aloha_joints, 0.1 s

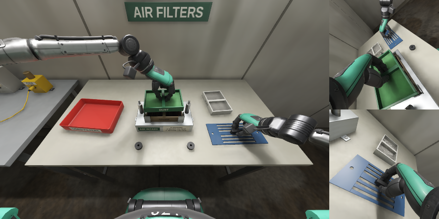R joints 106 100 -123 133 41 -45 52, 398 -337 822, 0 0 -100, 100 1 0, 10, tips 15 33 124, 24 58 126, 7 58 125, -10 43 56, -22 42 50. L joints 111 36 -106 96 123 -51 -41, 483 4 951, 0 1 -100, -1 100 1, 8, tips 15 -36 124, 23 -59 125, 6 -58 125, -10 -40 59, -21 -39 54. Torso joints 227. Base. Head 0 41. Camera 146 0 1274, 65 0 -76, 0 -100 0
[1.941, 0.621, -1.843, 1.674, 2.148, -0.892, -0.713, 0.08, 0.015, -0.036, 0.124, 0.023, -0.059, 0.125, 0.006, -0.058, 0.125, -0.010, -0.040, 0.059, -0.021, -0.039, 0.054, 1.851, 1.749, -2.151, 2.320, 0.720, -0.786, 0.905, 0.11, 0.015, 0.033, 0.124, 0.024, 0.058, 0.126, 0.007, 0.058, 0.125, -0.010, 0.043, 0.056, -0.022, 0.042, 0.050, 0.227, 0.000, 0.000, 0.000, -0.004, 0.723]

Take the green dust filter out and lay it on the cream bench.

[2.029, 0.661, -1.870, 1.645, 2.165, -0.901, -0.613, 0.00, 0.016, -0.046, 0.120, 0.022, -0.054, 0.123, 0.005, -0.053, 0.122, -0.010, -0.041, 0.058, -0.021, -0.039, 0.053, 1.851, 1.748, -2.150, 2.321, 0.719, -0.788, 0.907, 0.15, 0.015, 0.031, 0.124, 0.024, 0.061, 0.126, 0.007, 0.061, 0.125, -0.010, 0.042, 0.056, -0.021, 0.041, 0.051, 0.227, 0.000, 0.000, 0.000, -0.003, 0.723]
